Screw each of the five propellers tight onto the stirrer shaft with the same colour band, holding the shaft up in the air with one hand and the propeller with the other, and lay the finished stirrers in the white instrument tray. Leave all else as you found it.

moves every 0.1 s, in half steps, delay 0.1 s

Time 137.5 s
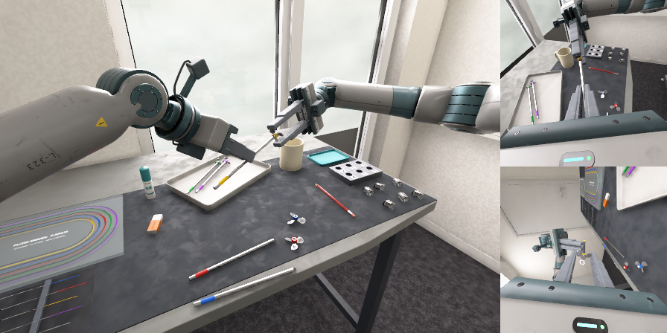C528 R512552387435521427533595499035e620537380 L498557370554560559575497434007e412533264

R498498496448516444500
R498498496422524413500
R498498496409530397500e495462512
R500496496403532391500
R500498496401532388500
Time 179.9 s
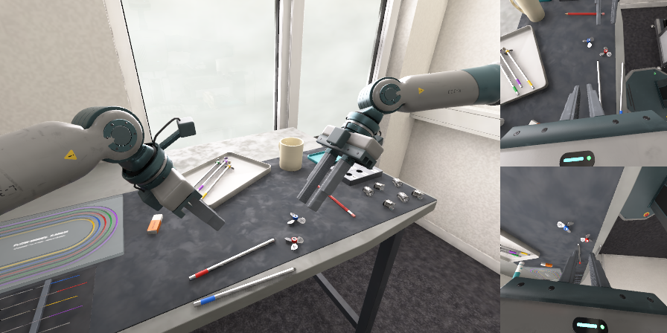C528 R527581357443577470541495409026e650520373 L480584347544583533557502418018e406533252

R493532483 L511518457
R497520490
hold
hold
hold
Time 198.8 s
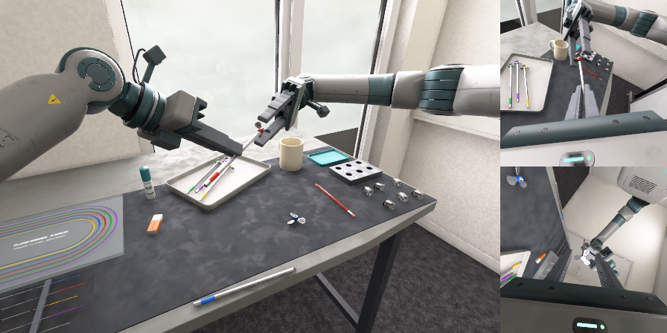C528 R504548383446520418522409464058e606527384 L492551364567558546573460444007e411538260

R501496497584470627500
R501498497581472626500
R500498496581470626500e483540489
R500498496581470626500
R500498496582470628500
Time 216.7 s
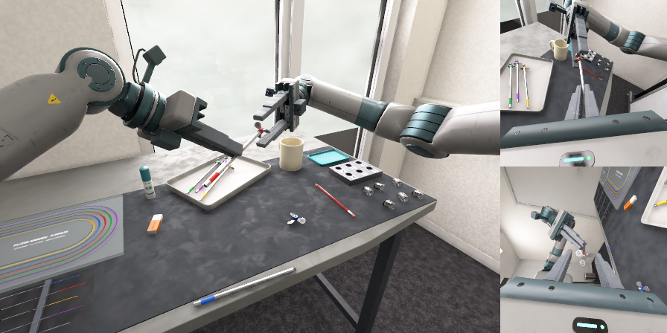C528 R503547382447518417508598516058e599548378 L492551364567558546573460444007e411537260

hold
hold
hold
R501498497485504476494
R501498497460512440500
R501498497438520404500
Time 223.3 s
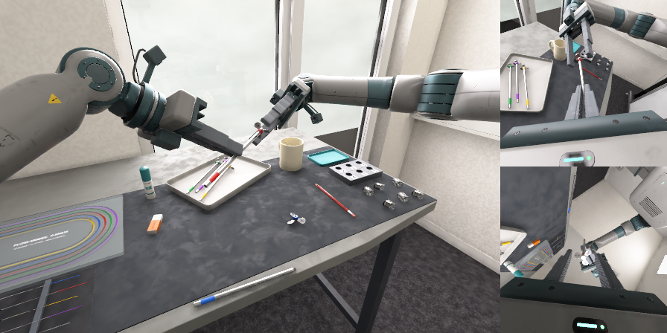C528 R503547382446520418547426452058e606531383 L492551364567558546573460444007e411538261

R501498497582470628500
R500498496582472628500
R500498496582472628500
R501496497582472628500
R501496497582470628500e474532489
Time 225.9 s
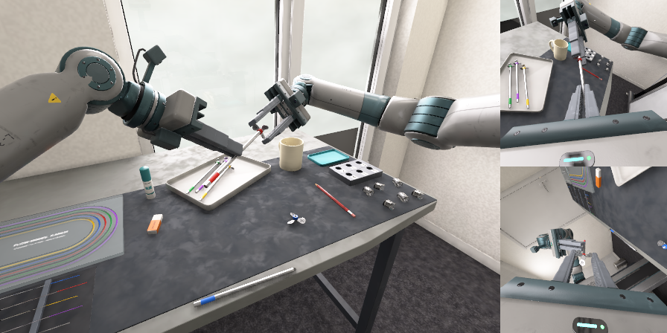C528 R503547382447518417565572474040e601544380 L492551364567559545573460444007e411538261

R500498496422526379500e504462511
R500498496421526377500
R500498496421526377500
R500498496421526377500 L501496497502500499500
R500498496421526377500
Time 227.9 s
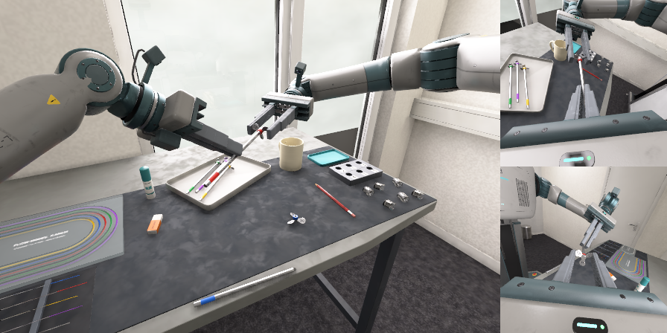C528 R503547382447517417416506554040e604514386 L492551364567558546573460444007e411538260

R501498497422526379500
R501498497436520401500
R501498497460512435500
hold
hold
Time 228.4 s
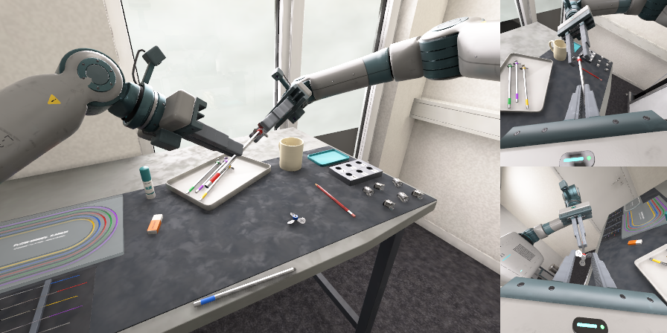C528 R503548382447518417453575547040e602508386 L492551364567558546573459445007e411538260

hold
hold
R503496496498500501531
hold
hold
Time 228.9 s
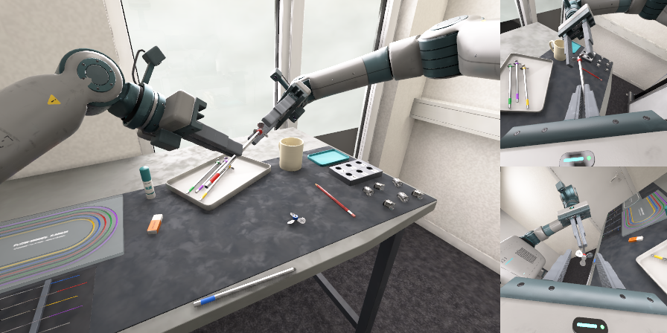C528 R503547382447518417455577546071e602507386 L492551364567558546573460444007e411538260

R500498496
hold
R508496510 L497498490
R521490530 L490500482
R532486546 L481512486502500504500
R536486549 L471528502507498508500
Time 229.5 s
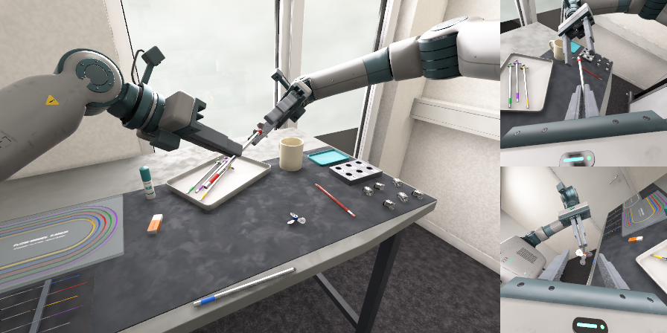C528 R504547383447517417455577545071e602507386 L492551363567558546573460444007e411538259

R528488539514494522500e475508500 L467544536511496517500
R517492523538486557500 L464558572516494525500
R508496510558478589500 L467564605518490533500
R504498503572476609500 L469566627519488538500
R504498498575474616500 L474562640518484540500
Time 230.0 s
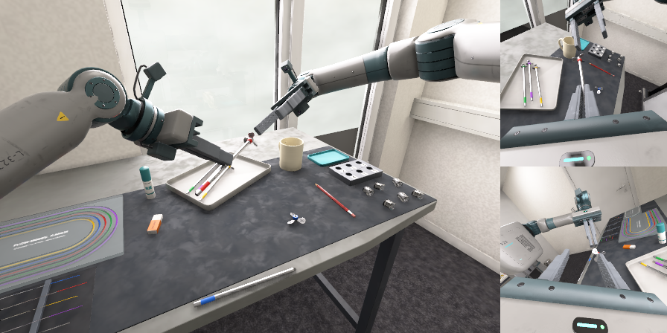C528 R509545391447518417437557552071e600509386 L486560371559562552578472444007e413539261

R503498496577474619500 L477558645515482544500
R503498496577474619500 L483556647514480547500
R500498496578474621500 L484556646515478551500
R500498496578474621500e494530501 L489558637514478550500
R500498496578472621500 L491562619511480544500
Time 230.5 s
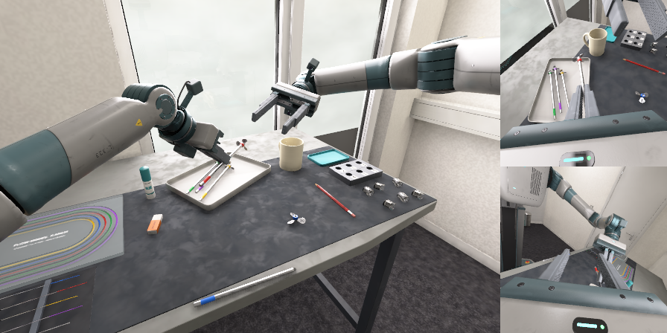C528 R509545391448518417417466545071e603516386 L481572400534570563587501451007e425537280

R498498496577472619500 L495560590507484533500
R498496496577474619500 L496558559504490520500
R498496496563480598500 L499544530
R500496496541486562500 L500528512
hold
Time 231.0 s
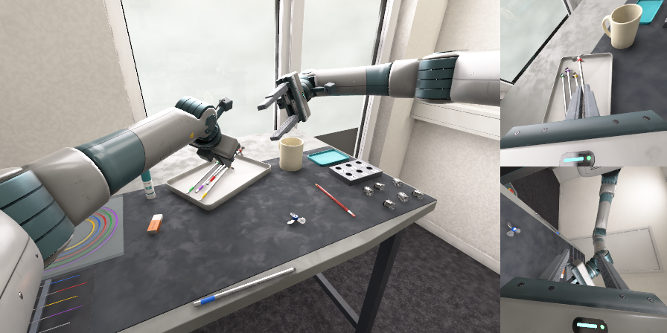C528 R509545391447519417469405498071e603521385 L480585418513572568589522460007e439538292

hold
R500498496502500504500
hold
hold
R501498497503498505500 L498498496
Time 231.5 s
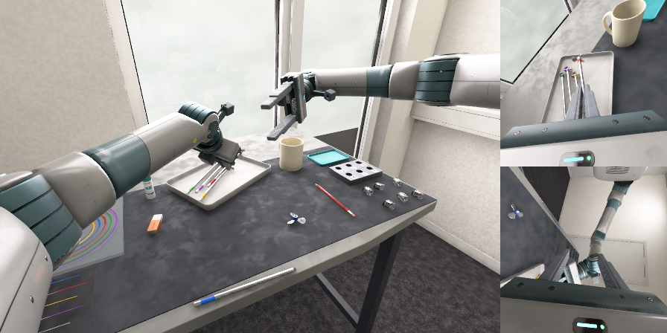C528 R509545391447519417482402489071e604522385 L480587418512572568589523460007e440539293

R500498496524492535500 L498514496
R500498496546484571500 L498532496500498500500
R500498496564478599500 L501544497
R501496497569476608500e490526494 L501544497502498499500
R500498496553482583500 L501536497
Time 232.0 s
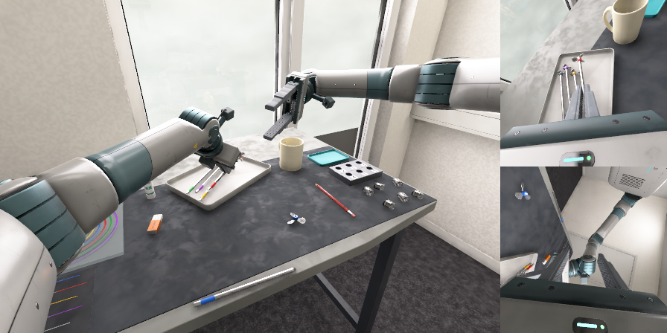C528 R509545391447519417512405470071e604525385 L480590418512572568589523461007e441541293

R498496496532490549500 L500526496
L500514496
L500506496500500500511
R500498496
hold
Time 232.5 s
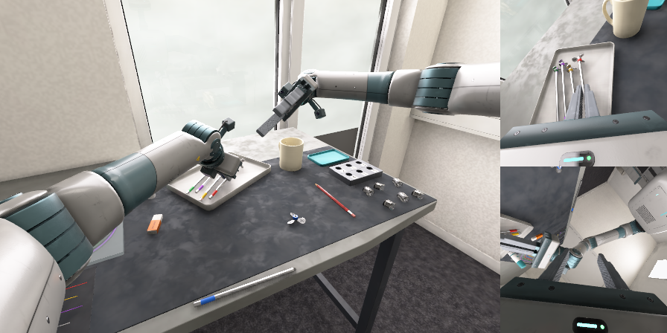C528 R509545391446519418546425453071e604527384 L480596418512572569589522461015e442544292

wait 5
R500496496
hold
hold
R509516484504500500500 L505476484496500502500
R519536471511502499500 L510456465492502502500
R529562461523508496500 L515444428486504503500
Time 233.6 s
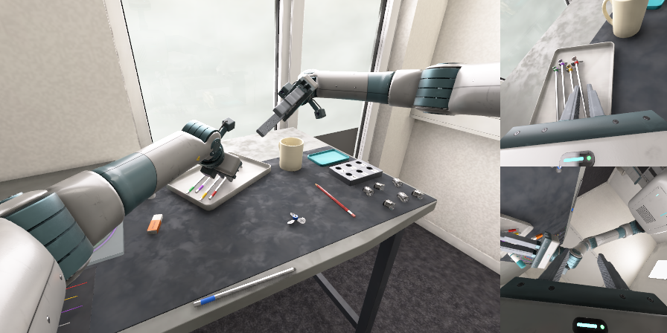C528 R509546391446519418546425453071e605527384 L480596418512572568589522461018e442544292

R533576457538514495460 L519446389477508504500
R535582456548518492460 L520456359471518502500
R535580456554518491460 L518468337466528500500
R535574460554518491485 L513478326466538496500e423464440
R534566463554518491500 L513482321468544492500
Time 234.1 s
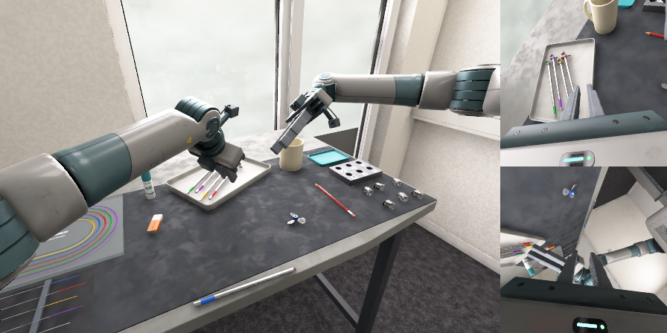C528 R515560383441539429539437433031e624527382 L483587398514581557586518452018e431537286

R534558467552518492500 L512486320473546488500
R535550469551518493500 L512486320478546485500
R538546470550518491500 L511488321482546485500
R539542472550516491500 L509490322489546483500
R540538473551516488500 L509492322495548482500
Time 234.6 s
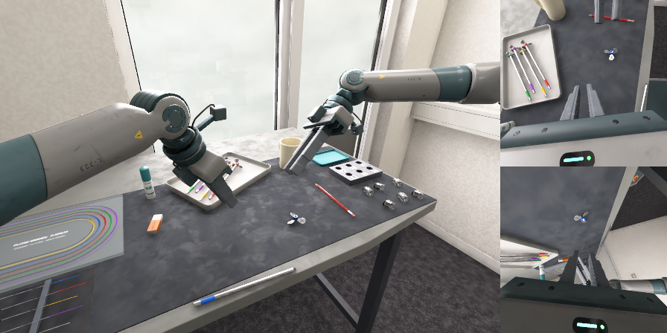C528 R522572377437564456526463411026e644522376 L486584364533587536569503428018e416534270

R539536476552516490500 L508494324498550480500
R535536476547516490500 L508498336504548482500
R531538478541514491500e526488486 L506506353508542482500
R520540482528510493500e512496493 L507518389510530485500
R508542486 L508526423510520490500
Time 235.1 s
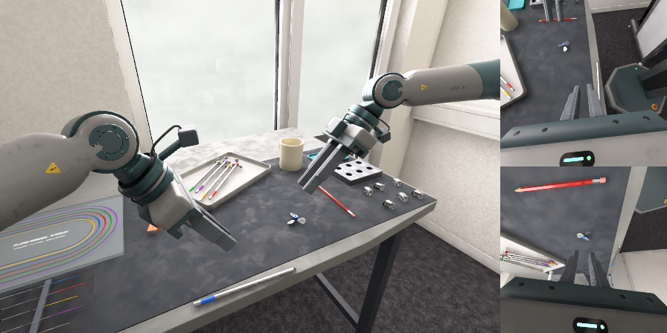C528 R530581373439578486514493401026e654518371 L487583332551583523544498410018e405538247

R501534490508502498500 L508524457
hold
hold
R501500497
hold
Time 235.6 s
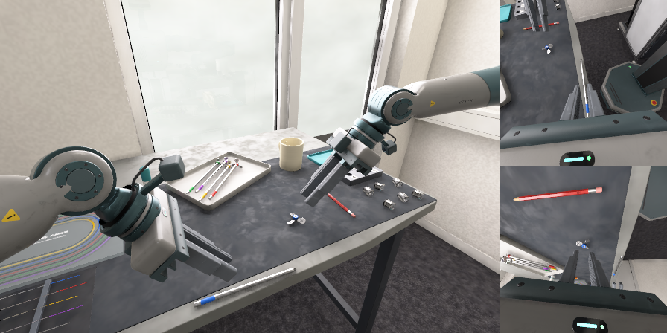C528 R531587371441580493511500401026e655518371 L488587322557579522536500407018e404542237

hold
hold
hold
R500498500
L499500498
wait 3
R486512496 L518514504
R475524496 L533532509
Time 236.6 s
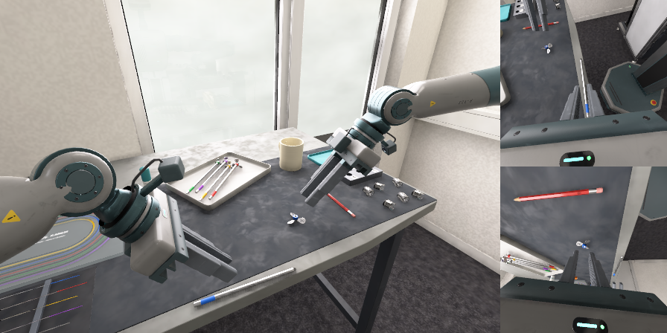C528 R531587371441580493511500401026e655518371 L488587322557579522536500407018e404542237

R464536493 L546546513
R463538495498500501500 L547550515
R468538495 L539548513
R475536496 L530542509
R484532495 L518534504
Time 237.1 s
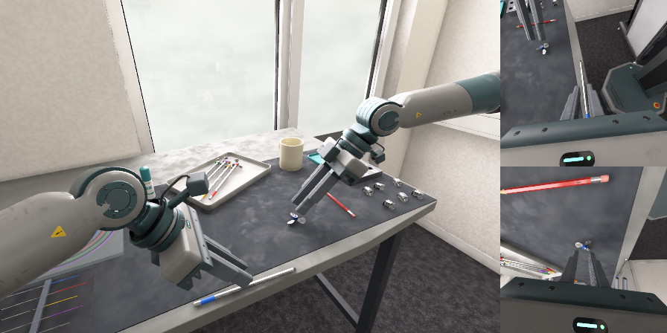C528 R525593371440580493512500401026e649522374 L495595325557579522535500406018e407548242

R490526494 L512526500
L506518499
hold
hold
R499500498
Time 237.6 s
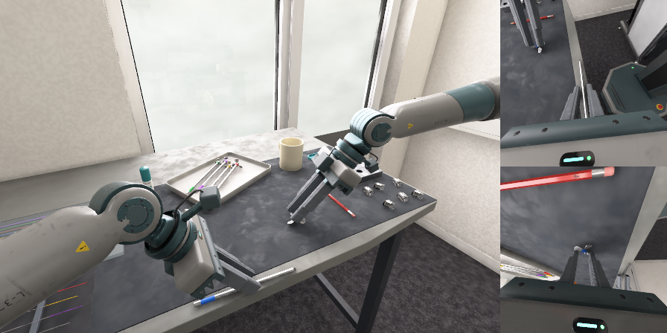C528 R523598370440580493511499401026e646525374 L498600326557579522536500407017e409551243

R499500498502500499474 L502502499500500500482
hold
hold
hold
hold
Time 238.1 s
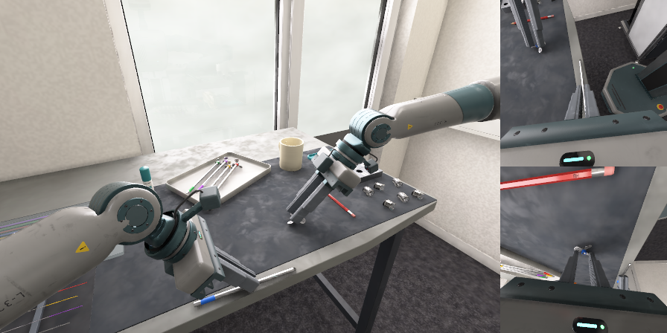C528 R522598370441580493511500401026e646525374 L498600326557579522536500407007e409551243

hold
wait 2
R498480501 L501476502
R496462505501500502500 L504450507499498498500e493470520
R491446512504498503500 L505416522493490492500
R484444516507498505500e495476507 L509398534486478483500
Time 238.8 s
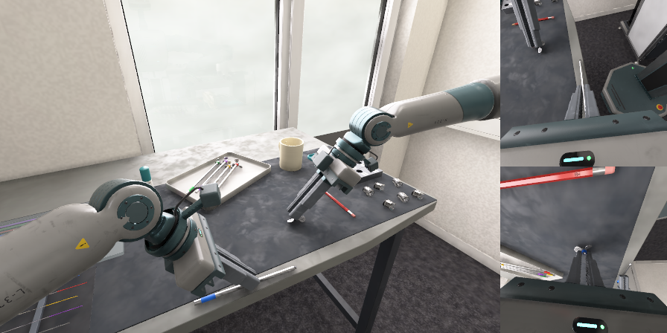C528 R522596371440580493511500401011e646525375 L498598326557579522536500407007e409550244

R478450522511498508500 L511398544478466473500
R474460523516498509500 L512408546473458467500
R473468526520498512500 L512420546471454464500
R474474523520498512500 L511430544470450462500
R475478525521498513500 L512436542470450462500
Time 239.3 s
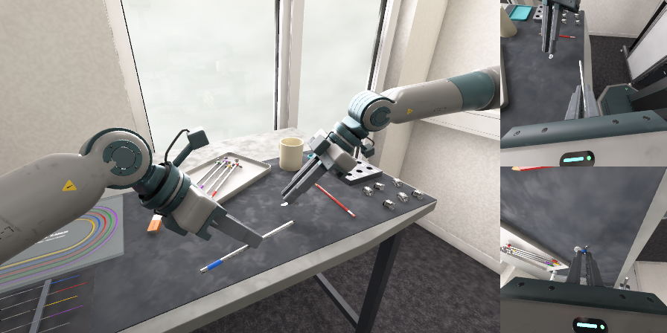C528 R518587375437577499513508401011e645522375 L500580335564572524553480418007e408544249

R474480523520498512500 L510440543470448462500
R472480524521498513500 L510442543470450462500
R472480524520498512500 L509444545470450462500
R473478526521498513500 L510444547470450462500
R472478527521498513500 L510446547470448462500
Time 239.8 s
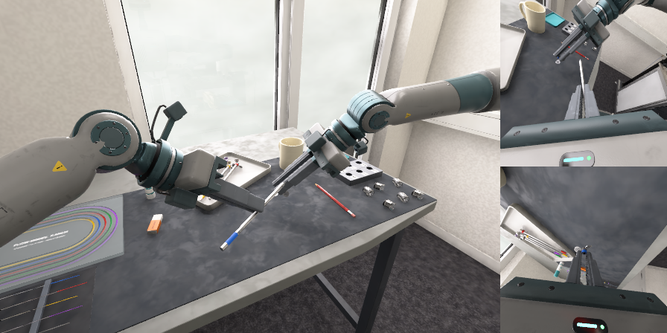C528 R513584380430571508513523404011e644523376 L502568344572561534568450446007e409544250

R469478526521496513500 L508446548468448463500
R469478526520496512500 L508446548470448462500
R469476526520498512500 L506448549469450460500
R469476526520498512500e482510505 L506450549469450460500
R468476525520498512500e482510505 L506452547469450460500
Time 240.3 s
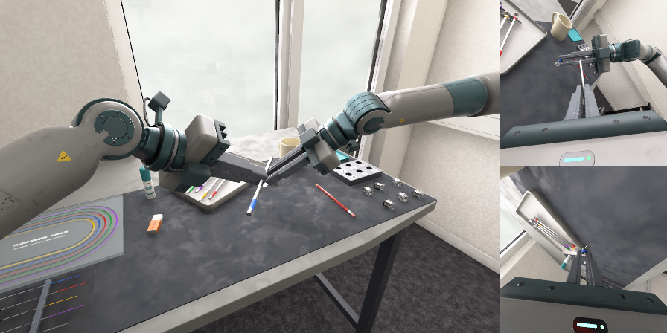C528 R507580386425564515513537408011e643526376 L504558353572551547564425484007e410544253

R466476526523498512500 L505454545470448462500
R468474525523498512500 L504456544468448463500
R468474525521498513500 L504458544468448463500
R469472522520498512500 L503460542468448463500
R469470522520498512500 L502462540469448460500
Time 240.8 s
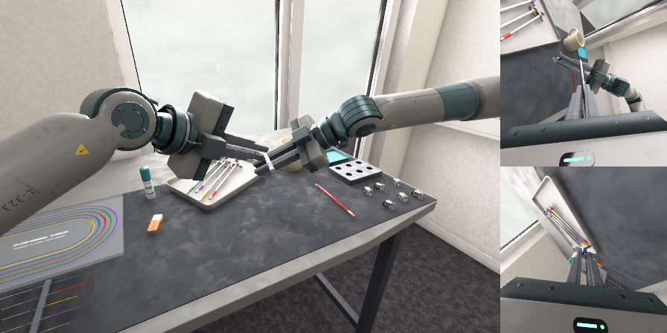C528 R501575392419555523510551414011e640528376 L504550363566545561542411520007e412543257

R470470521520498512500 L502464537469448460500
R472468520521498513500 L501468536469448460500e530520538
R470466516521496513500 L500468537470448462500
R470462516523496512500 L499470535470450462500
R469454515523496512500e483530498 L500470532472452465500
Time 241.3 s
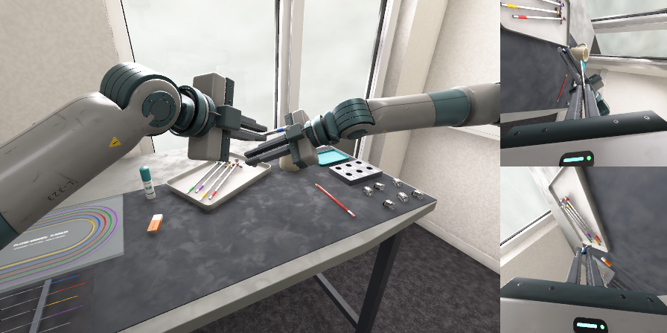C528 R495570396415544528507562422011e637533376 L505544371554544572506413548007e417546263

R472448511520498512500e482534496 L500474530475458468500
R481444499e486528496 L500482521481470478500
R491446489507500505500e492516498 L500488512491482487500
R498460485
hold
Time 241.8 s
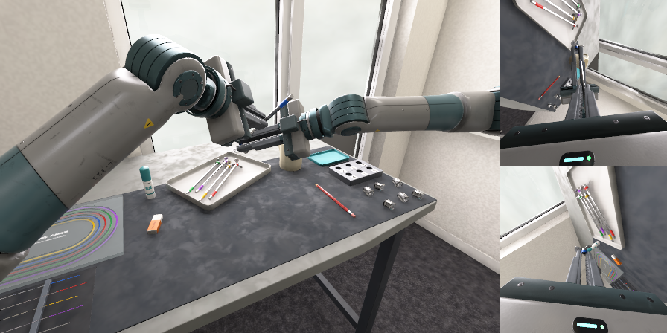C528 R490561398412535531504571430011e635537376 L505540377543546578476423559007e423548271

hold
hold
hold
R502492492503500501500
R507486487
R510482481
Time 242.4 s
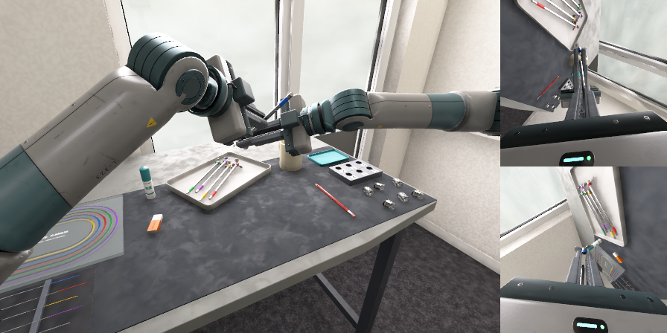C528 R490558397412535531504572430011e635537376 L505539377542546578475423559007e424549272

R512478477
R512480477
R512480480
R508484482
R507486487
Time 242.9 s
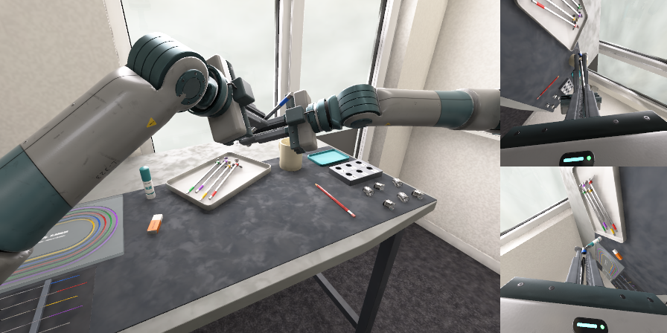C528 R493555393411534532503572431011e637537375 L505539377542546578475423559007e424549272

R505490488
R504490491
R502492492
R502494495502500499500
R501496493504496495500 L500498496497504504500
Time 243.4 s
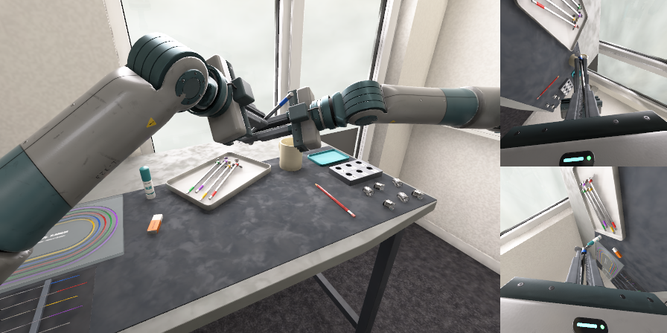C528 R494553392412534532503572431011e638536375 L505539377543546578475423559007e424549272

R499496494507490492500 L498498496493508508500
R499498494512484484500 L499498498488514516500
R502498495515478478500 L499498498485520522500
R502498495519474471500 L499498498482524526500
R502498495520472471500 L499496498481526529500
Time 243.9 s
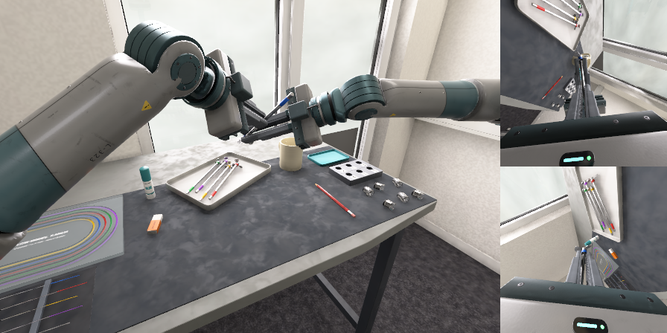C528 R494553391412539527513575435011e638531377 L505539377544552573484425564007e422543274

R501498493519470469500e479420521 L499496498480526529500
R503498494519472471500 L499496498481526529500
R503498494516476475500 L499496498484524525500
R503498494512480480500e481452511 L499498498487518521500
R499500498508488486500 L498498496492512514500
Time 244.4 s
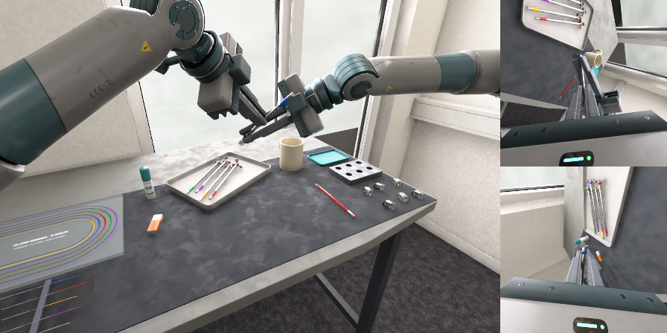C528 R494553391416552517538578450011e635517380 L505539377545569557510433573007e423528281

R496504502
L498498496
hold
hold
hold
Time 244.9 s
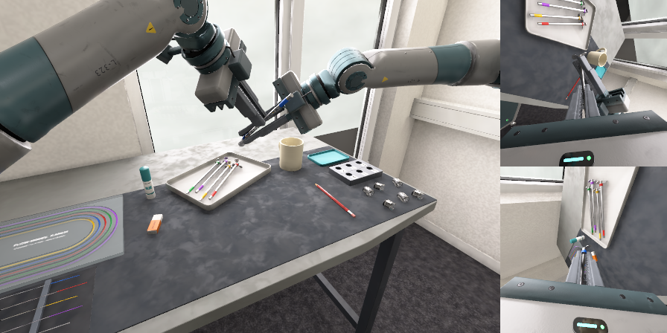C528 R494554391419556515546577456011e634513381 L504539378543574552518436575007e425524284

R501498497
R503496496500500500540
R503494496500500500540
R502496495500500500540
R500496496500500500525
R500498496
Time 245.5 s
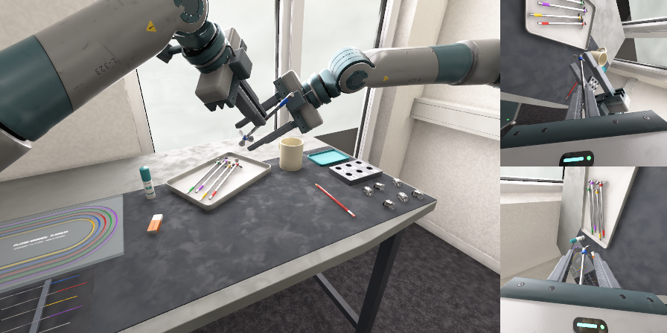C528 R494554391419556514546577456056e634513381 L505539377544574552518437575007e425524284

hold
R503498496500498500500
R509496495494490506500 L499500494
R516494496487480514500 L498502492503502501500
R521492500485474522500e543522483 L498504492505506502500
R522490506482474530500e541550480 L498504492509512504500
